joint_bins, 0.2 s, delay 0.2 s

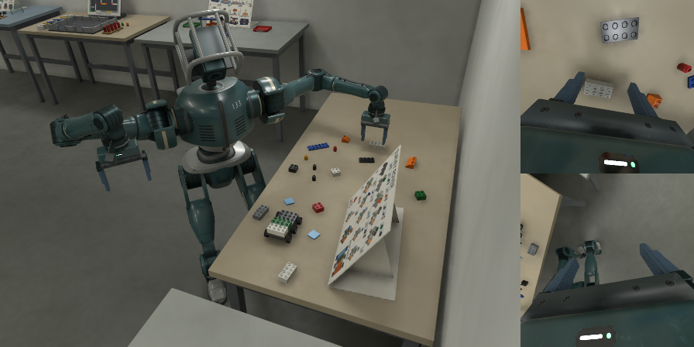R joints 140 69 -109 104 -66 112 -143, 369 -361 306, 0 0 -100, 0 -100 0, 110. L joints 101 125 -99 99 85 -91 -72, 157 640 62, 1 -1 -100, -73 -68 0, 79. Torso joints 305. Base. Camera 1444 -289 996, -78 25 -58, 35 93 -7

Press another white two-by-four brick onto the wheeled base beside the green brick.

128 128 128 129 128 128 128 255 131 127 122 122 126 131 122 182 129 128 128 128
